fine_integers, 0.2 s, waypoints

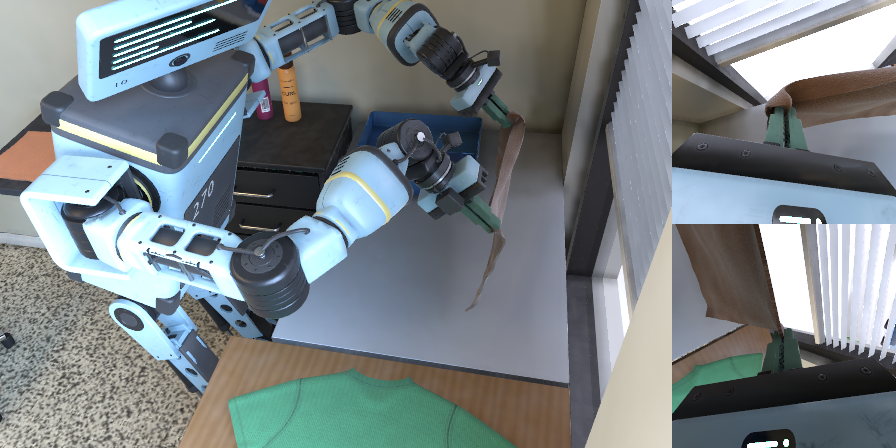R 651 -47 329, 71 1 -70, 70 0 71, 3. L 652 302 320, 71 0 -71, -35 -87 -35, 4. Base. Camera 670 -860 1038, -26 71 -66, 96 27 -8
65068,-4660,32943,17521,17681,7404,296,65174,30163,32038,-26454,6978,-10928,416,0,0,0

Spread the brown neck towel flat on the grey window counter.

65041,-5292,32943,17514,17685,7405,0,65200,30795,32038,-26437,6978,-10924,222,2,-9,-2
